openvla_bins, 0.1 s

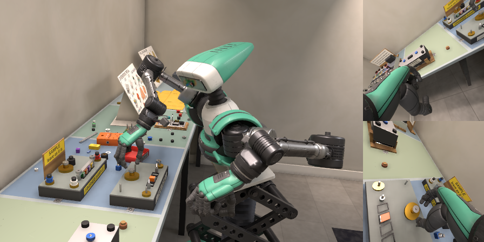R -182 150 1285, -5 95 32, -84 14 -52, 35, tips 13 21 124, 24 71 125, 6 71 125, -10 40 61, -22 39 54. L 70 232 861, -6 95 32, 100 5 4, 23, tips 16 -20 107, 17 -73 108, 6 -43 74, -10 -40 66, -22 -39 60. Base. Camera 663, 5 -94 -33

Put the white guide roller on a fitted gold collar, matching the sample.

123 122 141 127 131 129 94 128 128 128 128 128 128 128 128 128 128 128 128 128 128 128 128 128 128 128 128 128 61 128 128 128 128 128 128 128 128 128 128 128 128 128 128 128 128 128 128
